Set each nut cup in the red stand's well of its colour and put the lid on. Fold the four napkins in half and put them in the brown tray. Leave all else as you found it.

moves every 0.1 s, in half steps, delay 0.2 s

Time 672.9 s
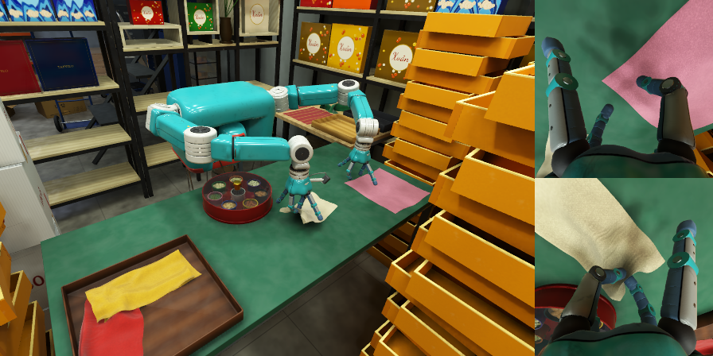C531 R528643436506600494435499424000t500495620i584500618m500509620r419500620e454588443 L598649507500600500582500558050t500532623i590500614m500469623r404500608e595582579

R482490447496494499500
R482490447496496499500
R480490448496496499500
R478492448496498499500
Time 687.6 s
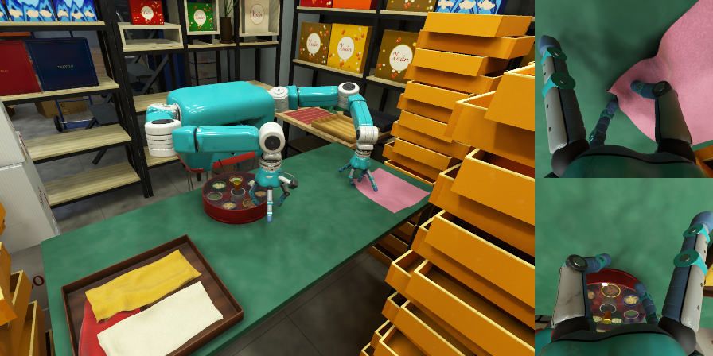C531 R504629426500600500400500499050t500468623i594500610m500532623r408500612e432579432 L601658509501600500582499558028t500521624i593500612m500479624r404500608e595585579

Li503500497m500497501
L501504502t500497499m500498501
hold
L501504504m500499501
L501502504
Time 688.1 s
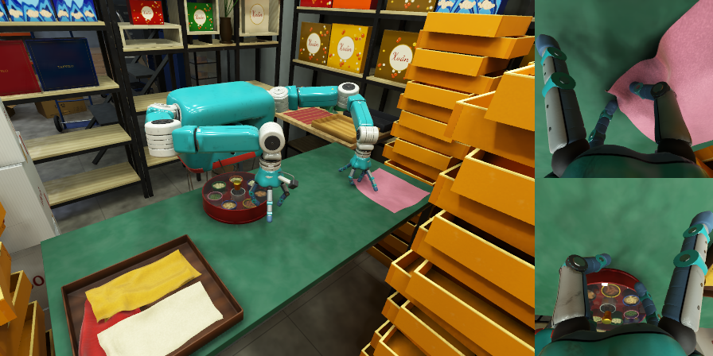C531 R504629426500600500400500499050t500468623i594500610m500532623r408500612e432579432 L601658509500600500582500558027t500519623i593500611m500478623r404500608e595585579

Lt500501500m500500501
hold
Lt500502501
Lm500501501
hold
L501502504
Lm500501500
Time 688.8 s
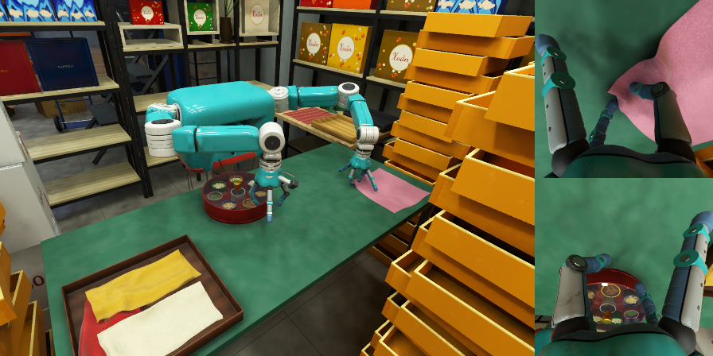C531 R504629426500600500400500499050t500468623i594500610m500532623r408500612e432579432 L601657509500600500582500558027t500519623i593500611m500479624r404500608e595585579

hold
Lm500502500
hold
L501500504
hold
Lm500503499
hold
L501500504
hold
L501498502
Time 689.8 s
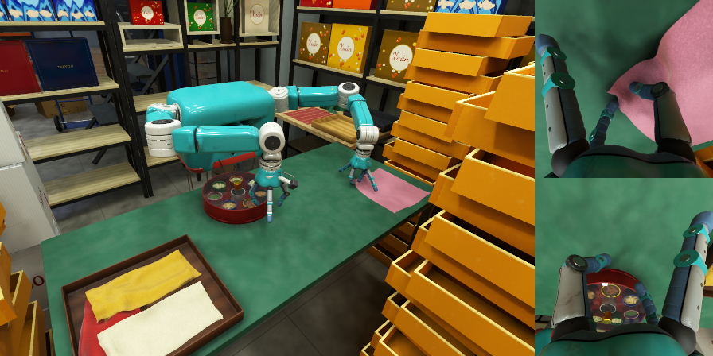C531 R504629426500600500400500499050t500468623i594500610m500532623r408500612e432579432 L601658509500600500582500558025t500519623i593500611m500480623r404500608e595585579

hold
hold
hold
Lt500502500
Lm500499500
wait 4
L501500502
hold
Lt500501501
L501500504
Lm500499500
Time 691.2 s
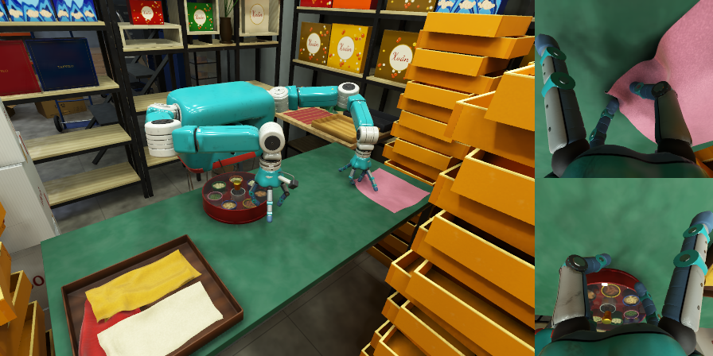C531 R504629426500600500400500499050t500468623i594500610m500532623r408500612e432579432 L601658509500600500582500558025t500520623i593500611m500481623r404500608e595585579

L503502503
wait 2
L501500504t500503501
Lm500500501
hold
Lt500504502
hold
L501500502
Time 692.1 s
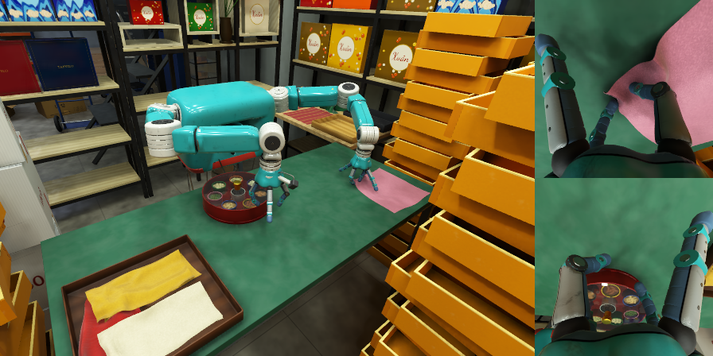C531 R504629426500600500400500499050t500468623i594500610m500532623r408500612e432579432 L601658509500600500582500558026t500520623i594500611m500480623r404500608e595585580

Lt500503501
Lm500501500
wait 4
L501498504501500498500
hold
L501498502501500498500
Lt500501500m500501499
L500498500501500498500
